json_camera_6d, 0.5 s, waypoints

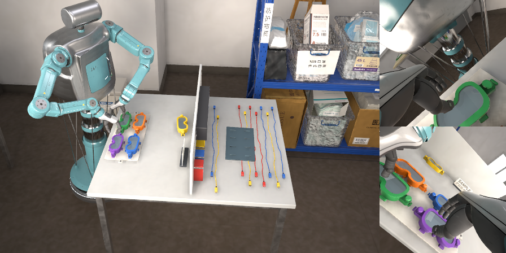R -448 26 2278, -1 80 60, 100 5 -5, 30, tips 15 24 125, 21 69 125, 4 70 125. L -446 -61 2448, 6 80 59, 100 0 -9, 35, tips 15 -21 124, 21 -71 125, 4 -71 125. Base. Camera 1483, 1 -80 -60
{"right": {"position": [-0.448, 0.026, 2.278], "rotation": [0.070, -0.599, 0.798, 0.998, 0.046, -0.053], "gripper": 0.030, "thumb": [0.015, 0.024, 0.125], "index": [0.021, 0.069, 0.125], "middle": [0.004, 0.070, 0.125]}, "left": {"position": [-0.446, -0.061, 2.448], "rotation": [0.074, -0.594, 0.801, 0.996, -0.004, -0.094], "gripper": 0.035, "thumb": [0.015, -0.021, 0.124], "index": [0.021, -0.071, 0.125], "middle": [0.004, -0.071, 0.125]}, "base": [0.000, 0.000, 0.000]}

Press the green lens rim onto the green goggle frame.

{"right": {"position": [-0.448, 0.027, 2.278], "rotation": [0.070, -0.599, 0.798, 0.998, 0.046, -0.053], "gripper": 0.029, "thumb": [0.015, 0.024, 0.125], "index": [0.021, 0.069, 0.125], "middle": [0.004, 0.070, 0.125]}, "left": {"position": [-0.451, -0.049, 2.456], "rotation": [0.075, -0.594, 0.801, 0.995, -0.007, -0.098], "gripper": 0.035, "thumb": [0.015, -0.022, 0.124], "index": [0.021, -0.072, 0.126], "middle": [0.004, -0.072, 0.126]}, "base": [0.000, 0.000, 0.000]}
